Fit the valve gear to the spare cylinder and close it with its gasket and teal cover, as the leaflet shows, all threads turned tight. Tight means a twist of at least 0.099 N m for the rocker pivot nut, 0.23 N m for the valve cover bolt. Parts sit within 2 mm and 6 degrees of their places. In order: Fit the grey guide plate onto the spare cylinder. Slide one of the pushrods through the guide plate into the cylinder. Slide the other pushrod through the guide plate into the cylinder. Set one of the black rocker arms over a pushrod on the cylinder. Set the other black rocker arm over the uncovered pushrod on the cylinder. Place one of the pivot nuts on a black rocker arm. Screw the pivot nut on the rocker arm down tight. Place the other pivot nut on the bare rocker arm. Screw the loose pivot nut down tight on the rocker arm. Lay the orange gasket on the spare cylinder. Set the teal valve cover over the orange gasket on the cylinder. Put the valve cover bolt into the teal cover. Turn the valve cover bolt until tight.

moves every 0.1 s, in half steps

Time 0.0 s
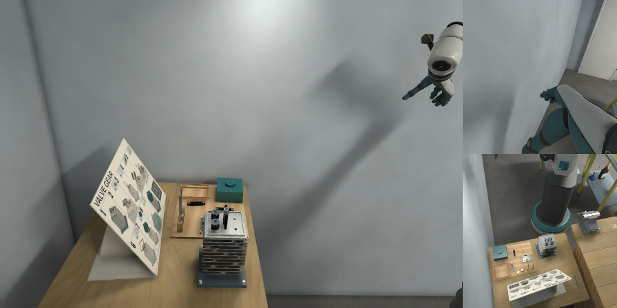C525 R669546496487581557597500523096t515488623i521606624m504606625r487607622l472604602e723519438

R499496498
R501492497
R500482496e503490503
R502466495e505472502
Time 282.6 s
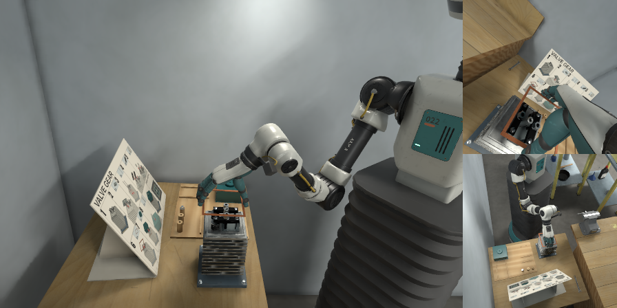C525 R506614413495600503400495491096t515483621i521610622m505610624r487609621l472603603e586616444

R521538475498506501500
R508546493
R503548497t498509502i500489504m499496501
R502528499
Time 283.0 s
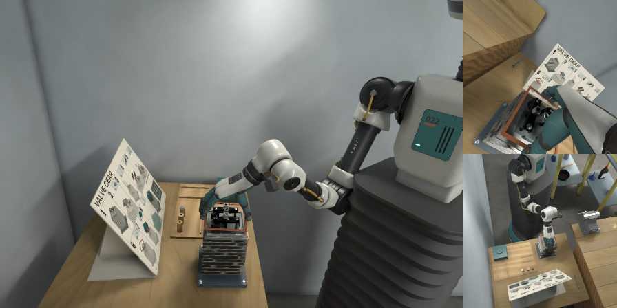C525 R507624412496600502400496493096t516483621i521610622m504610624r487609621l472603603e594618442

R504508499
hold
Rt498508501i500490503m501496501r501494502
R502498499t498506501i500491503m501497501
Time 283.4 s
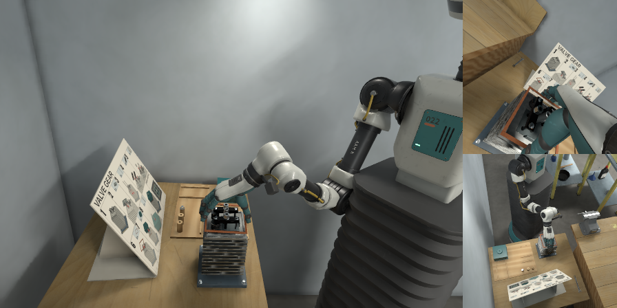C525 R507624412495600502400495493096t516483621i521610622m504610624r488609621l472603603e595619442

R504504499500498504500
R507508497498496507500t497508501i500489503m500496500r501493502
R507510497t497509502
R503508497t497510502
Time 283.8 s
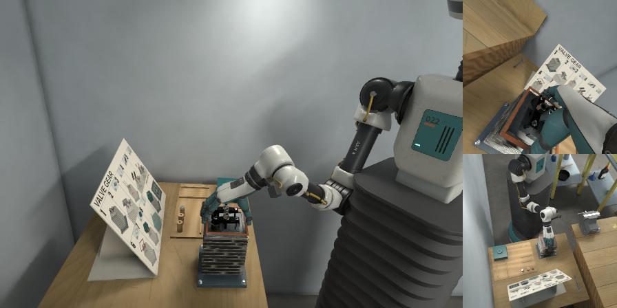C525 R508627411492600501401492492096t515482620i521609622m504609624r488608621l472603603e598620443

R501506497
R500502500
hold
R501498502
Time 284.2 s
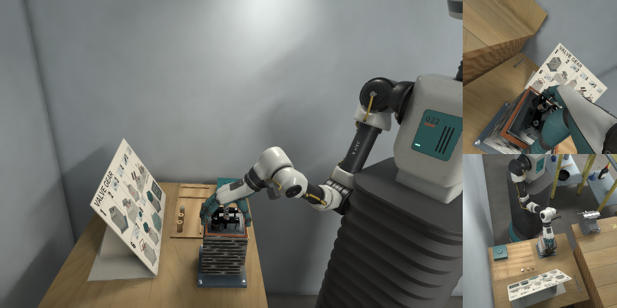C525 R508628411492600501401493492096t515483620i521609622m504609623r488609621l472603603e598620444

R501498502
R498496501
R498496501
hold
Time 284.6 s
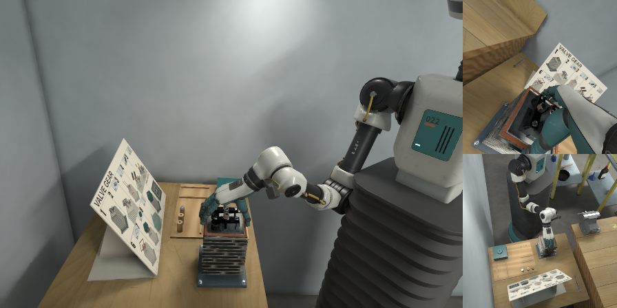C525 R507628412492600501401493492096t516483620i521609622m504609623r488609621l472603603e597620445

R501498502497500499500
R500500500497500497500
R500500500497500497500
R500500500497500497500
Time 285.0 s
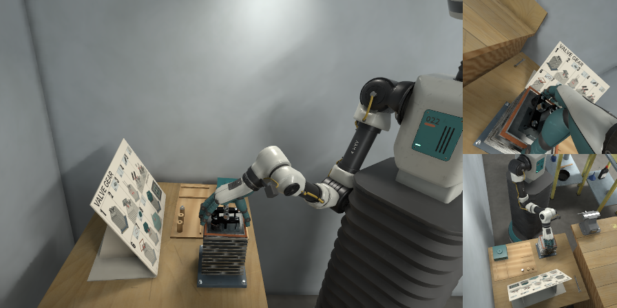C525 R507628412494600499400494492096t516483620i521609622m504609623r488608621l472603603e596620446

R500500500497500497500
R502500499497500497500
R502500499497500497500
R502500499497500497500
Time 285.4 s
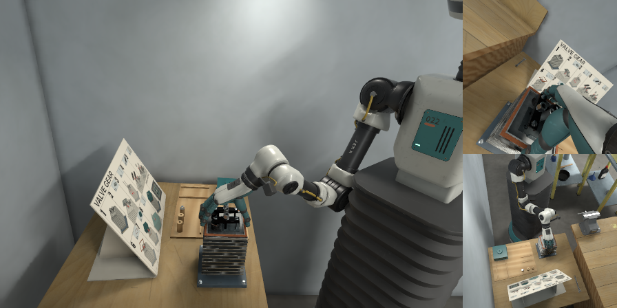C525 R507629412497600497400497492096t516483620i521609622m504609623r488609621l472603603e595620448

R501500497499500496500
R501500497499500498500
hold
hold
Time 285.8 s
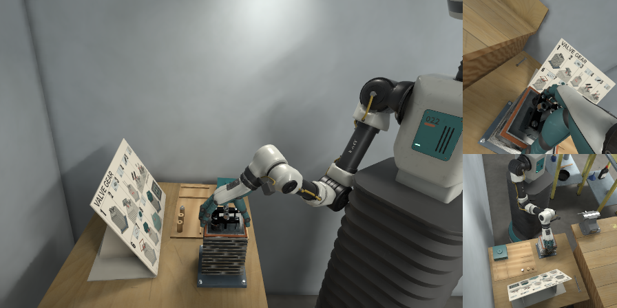C525 R507629412498600496400498492096t516483620i521609622m504609623r488609621l472603603e595619448

hold
Rt499505501i500494502m500498501r500497501
Rt501500500i500500501m500500501r500500501
Rt500498499i500502499m500502499r500502499l500502499
Rt500496497i500503497m500504496r500504497l500505497
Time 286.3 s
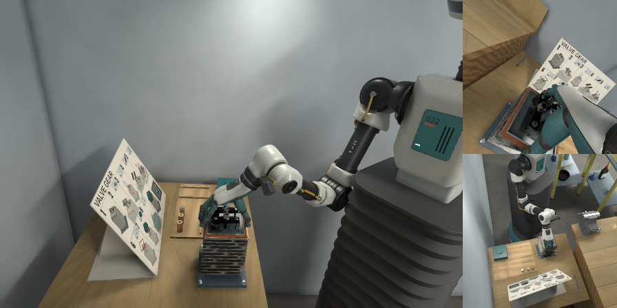C525 R507629412498600496400498492096t516481619i521611622m504611623r488610621l472604602e595619448

Rt497496498i500504497m500504497r500504497
Rt499497499m500503498l500503498
Rt500499500i500503498m500503499r500505496l500505496
Rr500504497l500505496
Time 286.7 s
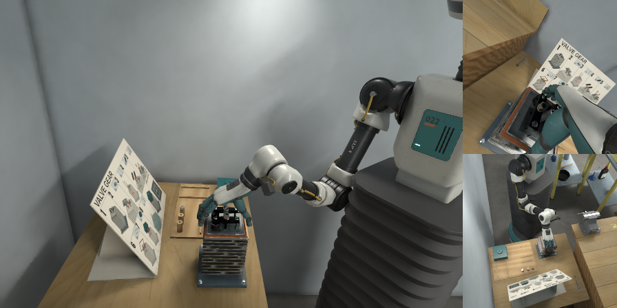C525 R507629412498600496400498492096t515477618i521615619m504615620r488616617l472610598e595619448

Rl500505496
hold
hold
R502486499
R504470499
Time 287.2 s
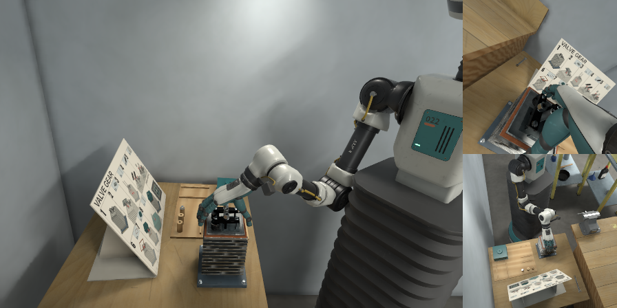C525 R507628412498600496400498492096t515477618i521615619m504616620r488617616l472613595e594619448

R504456499
R502448499
R497446510
R492450524504500499500
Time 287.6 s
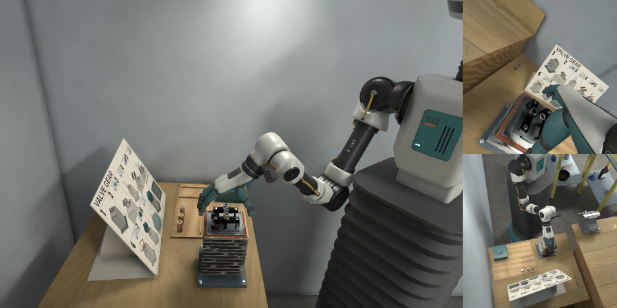C525 R507619412498600496400498492096t515477618i521615619m504616620r488617616l472613595e590618446

R485464546508500499500
R477478564513500500500
R473488576515500501500
R473492576513500501500
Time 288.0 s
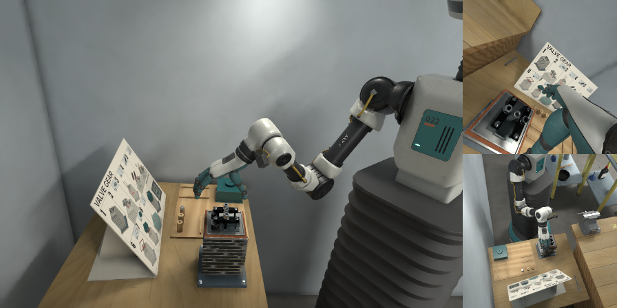C525 R502614425499600504400499492096t515477618i521615619m504616620r488617616l472613595e580615459

R484496549509500501500
hold
hold
R502496495
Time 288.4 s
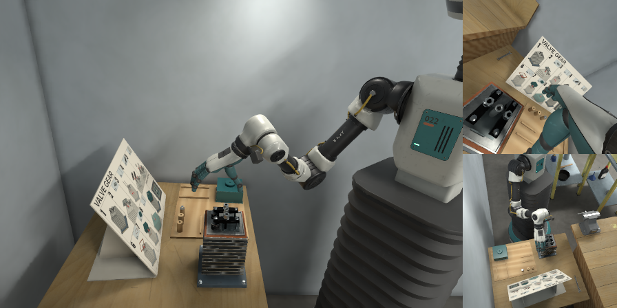C525 R500614432498600508400499492096t515477618i521615619m504616620r488617616l472613595e578613467

hold
hold
R501498502
R501498502
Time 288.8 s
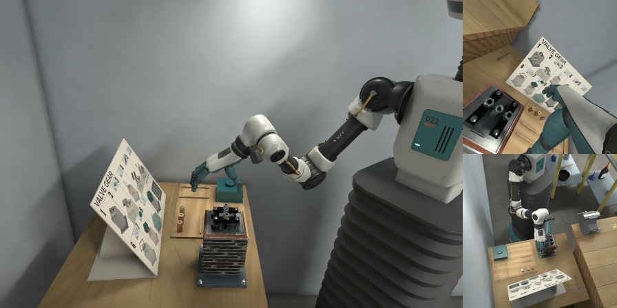C525 R500614432498600508400499492096t515477618i521615619m504616620r488617616l472613595e578613468

hold
hold
B499500500
B492504498
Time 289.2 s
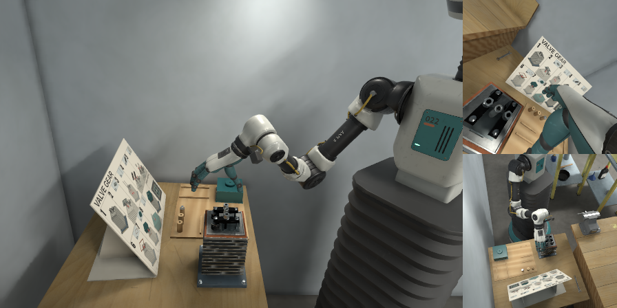C525 R500614432498600508400499492096t515477618i521615619m504616620r488617616l472613595e578612468

B478510494
B464516490
Rr500499500 B455520488
B453522488
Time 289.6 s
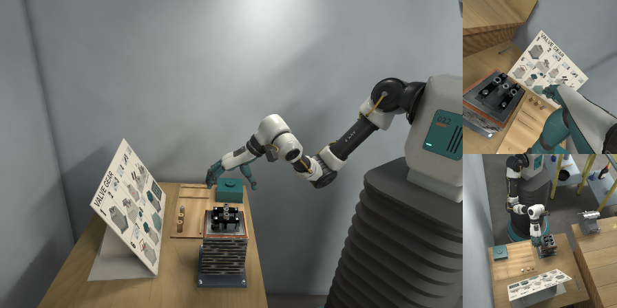C525 R514614439499600508400499495096t515478618i521615619m504616620r488617616l472613595e594613473

B457520489
B467516491
B481509495
hold
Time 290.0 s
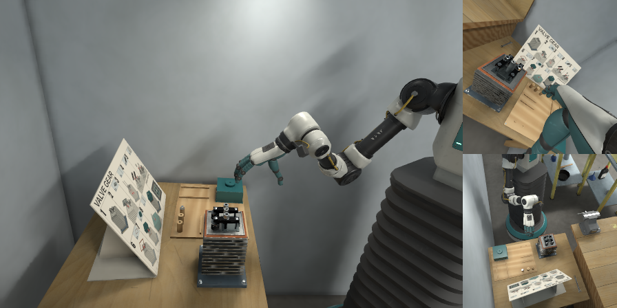C525 R533613446498600508400498497096t515478618i521615619m504616620r488616616l472613595e611612478

hold
hold
hold
hold
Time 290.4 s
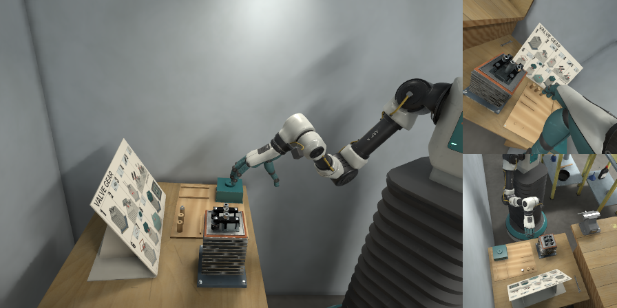C525 R530615446499600508400499497096t515478618i521615619m504616620r488616616l472613595e610612478

R510494498
hold
hold
hold
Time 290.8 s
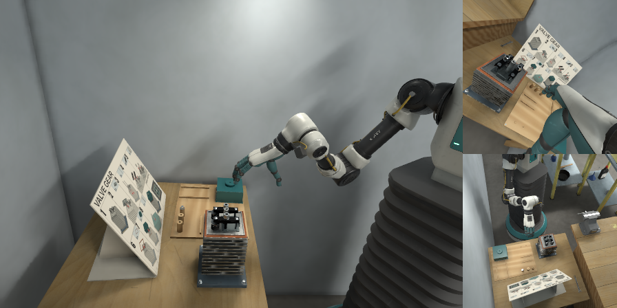C525 R531614446499600508400499497096t515478618i521615619m504616620r488616616l472613595e611612478

hold
hold
Rt500501500i499499500m500495501
Rt500504502i497496503m499473500r499481504l500494504
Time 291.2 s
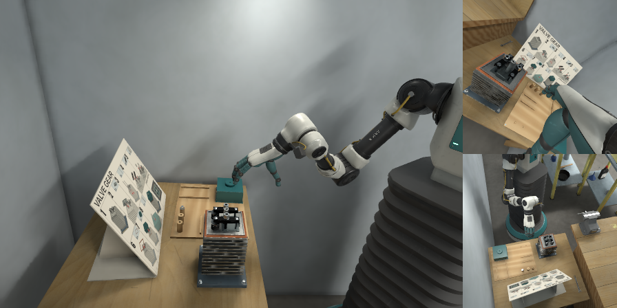C525 R531614446499600508400499497096t515478618i521615619m504615620r488616616l472613595e611612478

Rt500507504i495493504m500439481r500446495l502466512
Rt500509504i495492504m502438459r502430466l506434496
Rt500507503i497494503m503461459r503449450l507436466
Rm502488477r502479463l505464455
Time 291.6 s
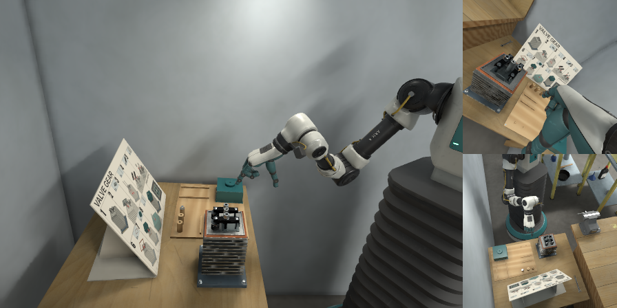C525 R531614446499600508400499497075t515487622i516607623m506546584r489543586l477547591e611612478

Rm500498493l502492472
Rm500499495r500500497l500500489
Rr500500498l500500496
Rr500500498l500501497
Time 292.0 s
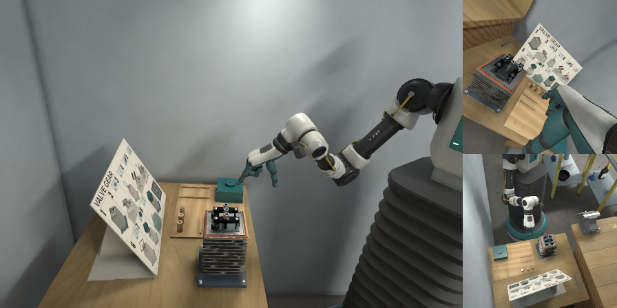C525 R531614446499600508400499497071t515488623i515604624m506543575r490540570l479539561e611612478

Rr500500498l500500498
Rr500500498
Rr500500498
Rr500500498
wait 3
R492514531506500500500t500514502i500492501
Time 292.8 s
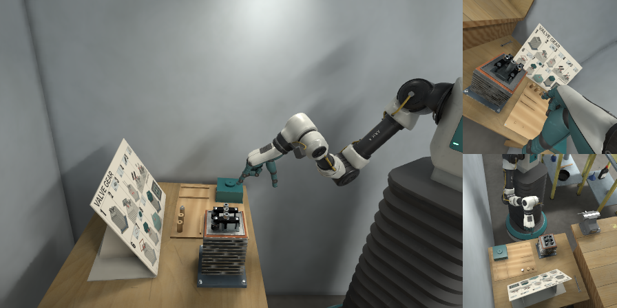C525 R531614446499600508400499497071t515488623i515604624m506543574r490540567l478539559e611612478

R481532563513500500500t500518502i500488501
R476542579515500501500i500489500
R476540579513500501500t500511500i500494499
R478540579513500501500t500504499i500491499
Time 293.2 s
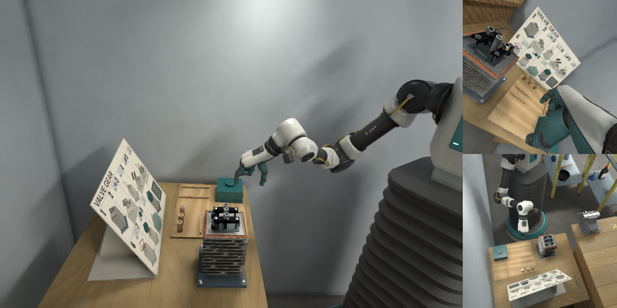C525 R526622461499598518400499497045t515506625i516590626m506543574r490540567l478539559e611607495

R478540577515500501500t500505500i500495500
R477540575515500501500t500504500i500495500
R475540576515500501500t500505500i500495500
R476540577515500501500t501521497i501478497m500500498r500500498l501501499
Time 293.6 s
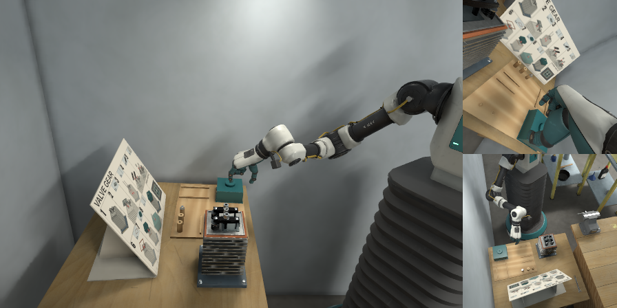C525 R520632478499596528400499497036t515512624i516583625m506543574r490540567l478539559e612600508

R476540577515500501500t500508499i500491499m500501500r500500499l501500500
R476540577513500501500t499495500i499505500m500500501
R476542579515500501500t499488501l500500501
R478540577515498501500
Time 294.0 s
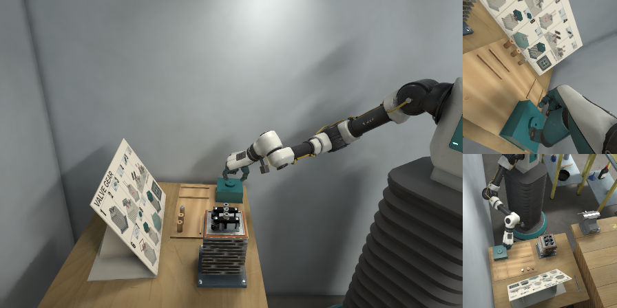C525 R515641496499592538400500497031t515515624i515579625m506543574r490540566l479539559e612596513

R479536570513498500500
R486522544509500501500
hold
R502496499
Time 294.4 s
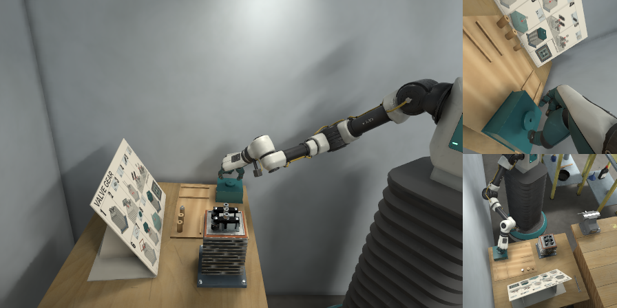C525 R511647506499590544400500497035t515512624i515581625m506543574r490540566l479539560e612596513

hold
R502500499
R502514506
R502526512
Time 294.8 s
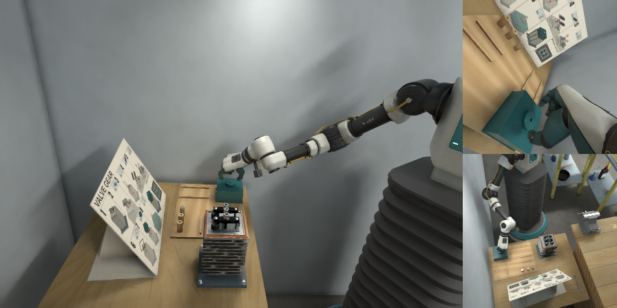C525 R511648507498590544400500497035t515512624i515581625m506543574r490540566l479539560e612597513

R504526511
R504520509
R503514507
R502512506
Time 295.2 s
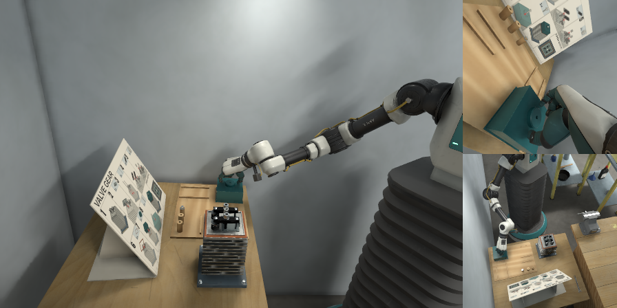C525 R512653509498590544400500497035t515512624i515581625m506543574r490540566l479539560e614598512

hold
R500500500
Rt500506500i500495500
Rt501506500
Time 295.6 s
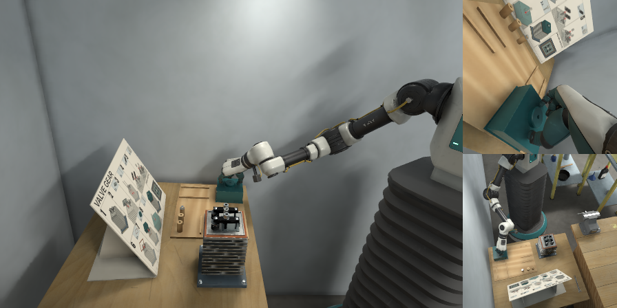C525 R512654510498590544400500497034t514512624i515580625m506543574r490540566l479539560e614598512

Ri500495500
Rt501504500i500495500
Rt501504500
Rt501504500i500495500
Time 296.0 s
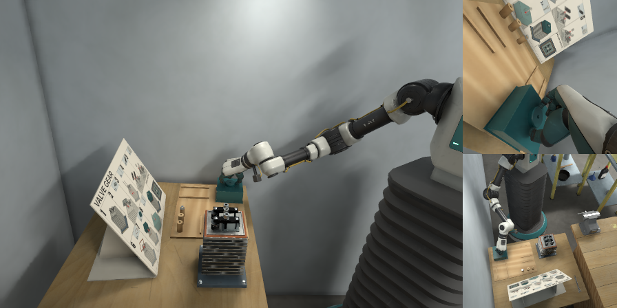C525 R512654510498590544400500497027t514517624i514575625m506543574r490540566l479539560e614598512

Rt501504500
Rt501500500i501500500
Rt501505500i501495500m500500499l500500499
Rt502510499i502490499m500500497r500500498l500500497
Rt502514498i502486498r500500497l501500497
Rm500500497r500500497
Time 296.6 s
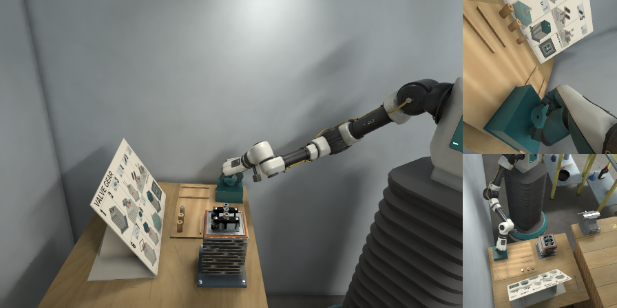C525 R512654510498590544400499497024t514519624i515573625m506543571r490540563l479539557e614598512

Rt502515497i502486497m500500497r500500497l501501498
Rm500500497r500500497l501501498
Rm500500497r500500497l500500498
R501496497m500500497r500500497l500500498
R501480491
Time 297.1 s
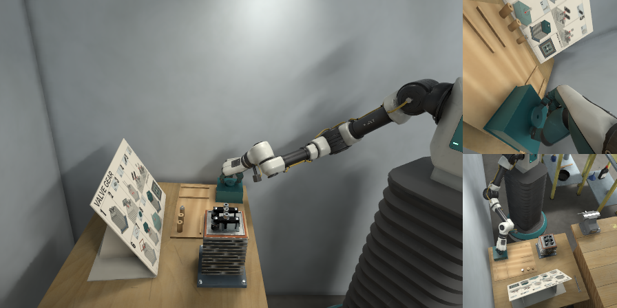C525 R512654510498590544400500497024t515519624i515573625m506543567r490540560l479540554e614598512

R500460483t501512498i501488498m500500497r500501498l500501498
R497442458t500511498i500489498r500501498l500501498
R499432434t500512498i501488497m500501498
R498428415500498500500t500514498i501486497r500501499l500501499
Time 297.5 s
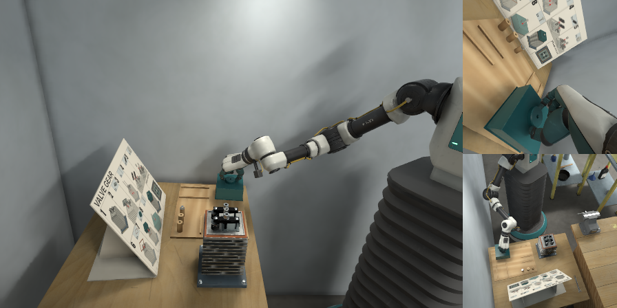C525 R511644502498590544400500497024t515519624i515573625m506543564r490540557l478541552e612598511

R498430409i502485497m500501499
R495434408i502486497m500501499r500502499
R495434406t500515497
R497432405
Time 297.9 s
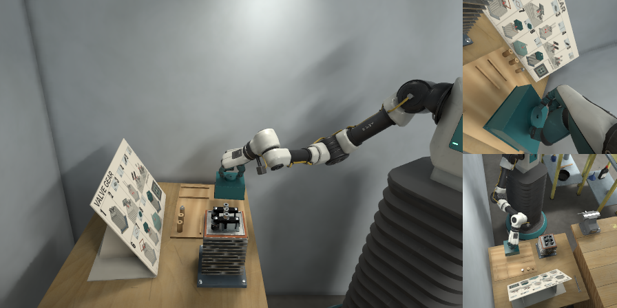C525 R510631483498590544400500496024t515519625i515573625m506545563r490542556l478542551e607604496

R497434407
R497432407500498500500
R497432407
R498432409
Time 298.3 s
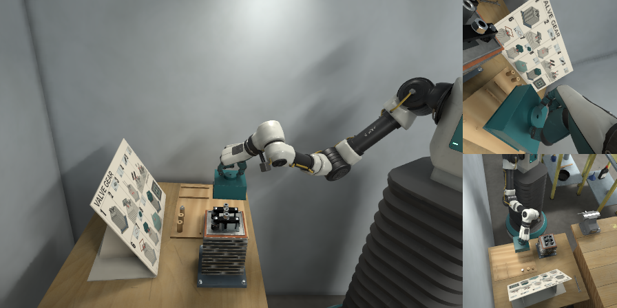C525 R510617463497590544400500495024t515519624i515573625m506545563r490542556l478542551e601607473

R498434409
R497434407
R497434407500498500500
R499438406
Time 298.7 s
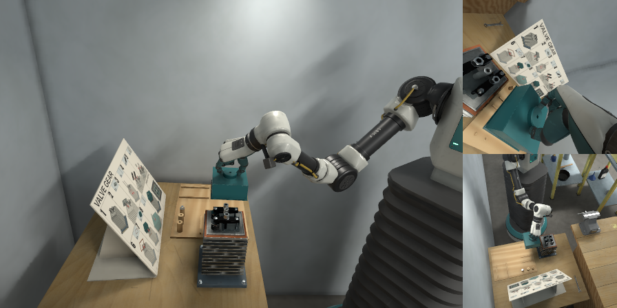C525 R509604444497590544400500494024t515519624i515573625m506545563r490542556l478542551e596602450

R498446404
R499464400
R497482396500498500500
R498500409
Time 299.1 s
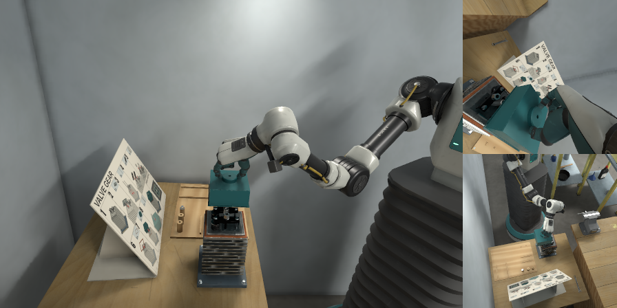C525 R508597423498590544400500494024t515519624i515573625m506545563r490542556l478542551e595593431

R500512425
R502530459
R503540484
R504528499
